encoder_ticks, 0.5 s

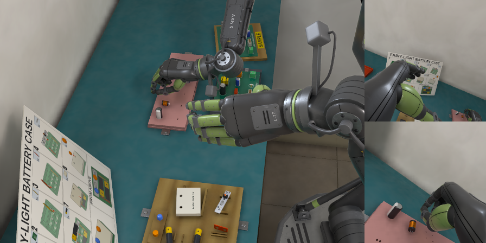R joints 85 36 -122 102 4 -74 120, 591 -203 55, 50 -13 -86, 83 -22 51, 0, tips 19 53 116, 15 64 126, 7 43 74, -10 40 66, -21 40 59. L joints 63 63 -11 107 90 -82 72, 469 282 461, 22 -81 -55, -96 -27 1, 96, tips 15 12 123, 21 -106 124, 4 -106 125, -13 -107 122, -28 -104 102. Torso joints 408. Base. Camera 552 880 1022, -1 -71 -71, -100 7 -5
3015,2461,659,3206,2089,1202,3417,0,19,53,116,15,64,126,7,43,74,-10,40,66,-21,40,59,2761,2766,1928,3268,3068,1114,2862,96,15,12,123,21,-106,124,4,-106,125,-13,-107,122,-28,-104,102,408,0,0,2048

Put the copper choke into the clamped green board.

3009,2460,657,3210,2068,1187,3427,9,15,30,124,15,65,126,6,43,73,-10,40,66,-21,40,59,2755,2772,1935,3272,3073,1116,2862,96,15,12,123,21,-106,124,4,-106,125,-13,-107,122,-28,-104,102,408,0,0,2048
